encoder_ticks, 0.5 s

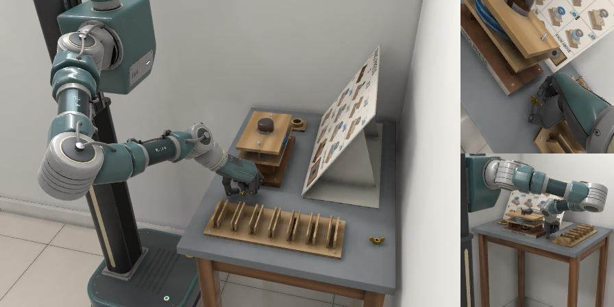R joints 67 62 -101 128 23 -48 65, 434 -115 785, 5 3 -100, 90 44 6, 11, tips 18 28 106, 18 65 108, 6 43 75, -9 40 66, -21 39 60. Torso joints 652. Base. Camera 730 -985 1540, -29 77 -56, 95 32 -5
2809,2758,896,3501,2309,1499,2783,11,18,28,106,18,65,108,6,43,75,-9,40,66,-21,39,60,652,0,0,2048

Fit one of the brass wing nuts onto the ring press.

2796,2753,896,3491,2293,1505,2790,2,18,34,106,19,56,108,6,43,75,-10,40,67,-21,39,59,652,0,0,2048
